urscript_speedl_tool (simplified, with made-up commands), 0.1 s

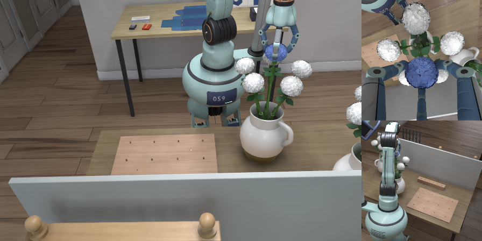R 287 457 913, 0 100 -2, 65 -1 -76, 65, tips 0 -40 147, 35 20 147, -35 20 147. Base. Camera 930, -4 63 78, 100 6 0

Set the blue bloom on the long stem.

speedl(in_tool([0.018, -0.010, 0.011, 0.00, 0.00, 0.00]), a=5)
rq_move(164)
set_thumb([0.000, 0.000, 0.000])
set_index([0.000, 0.000, 0.000])
set_middle([0.000, 0.000, 0.000])
set_base([0.000, 0.000, 0.00])
